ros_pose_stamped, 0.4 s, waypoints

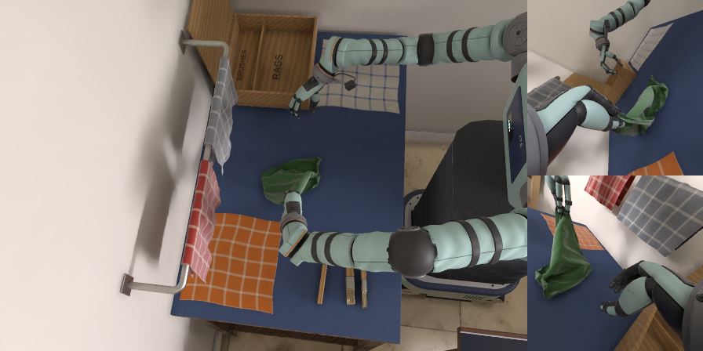R 598 -137 132, 4 28 -96, 88 45 17, 26, tips 13 20 105, 18 59 106, 4 59 105. L 614 145 141, 26 -28 -92, -9 95 -31, 0, tips 12 -34 105, 19 -41 105, 4 -41 106. Base. Camera 519 560 1364, 13 -37 -92, -99 -12 -9
right_pose: {position: {x: 0.5979, y: -0.1365, z: 0.1320}, orientation: {x: -0.506, y: -0.851, z: -0.131, w: 0.055}}
right_gripper: {position: 0.0262}
right_thumb: {thumb_x: 0.0127, thumb_y: 0.0200, thumb_z: 0.1046}
right_index: {index_x: 0.0176, index_y: 0.0585, index_z: 0.1055}
right_middle: {middle_x: 0.0036, middle_y: 0.0590, middle_z: 0.1052}
left_pose: {position: {x: 0.6141, y: 0.1450, z: 0.1411}, orientation: {x: -0.063, y: 0.979, z: -0.151, w: 0.122}}
left_gripper: {position: 0.0000}
left_thumb: {thumb_x: 0.0117, thumb_y: -0.0340, thumb_z: 0.1054}
left_index: {index_x: 0.0191, index_y: -0.0406, index_z: 0.1051}
left_middle: {middle_x: 0.0042, middle_y: -0.0410, middle_z: 0.1057}
base: {forward: 0.0000, left: 0.0000, turn_left: 0.000}

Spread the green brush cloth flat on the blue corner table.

right_pose: {position: {x: 0.5928, y: -0.1318, z: 0.1213}, orientation: {x: -0.503, y: -0.854, z: -0.128, w: 0.046}}
right_gripper: {position: 0.0261}
right_thumb: {thumb_x: 0.0126, thumb_y: 0.0201, thumb_z: 0.1046}
right_index: {index_x: 0.0181, index_y: 0.0592, index_z: 0.1056}
right_middle: {middle_x: 0.0037, middle_y: 0.0588, middle_z: 0.1051}
left_pose: {position: {x: 0.6158, y: 0.1584, z: 0.1313}, orientation: {x: -0.058, y: 0.979, z: -0.170, w: 0.094}}
left_thumb: {thumb_x: 0.0137, thumb_y: -0.0507, thumb_z: 0.0991}
left_index: {index_x: 0.0164, index_y: -0.0318, index_z: 0.1012}
left_middle: {middle_x: 0.0040, middle_y: -0.0360, middle_z: 0.1028}
base: {forward: 0.0000, left: 0.0001, turn_left: 0.000}
